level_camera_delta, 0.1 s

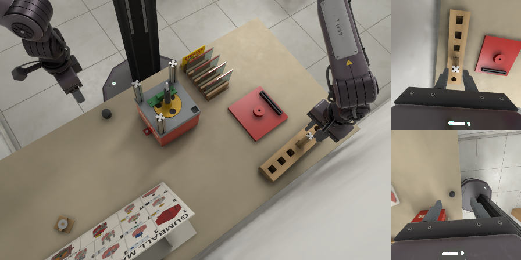R -293 781 413, 0 100 0, -58 1 82, 70. L 421 835 316, 0 100 0, -65 0 76, 34. Base. Camera 1783, 6 93 35, 100 -7 0

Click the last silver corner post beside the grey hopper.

R500500500 L500528500500500500500 B500500500
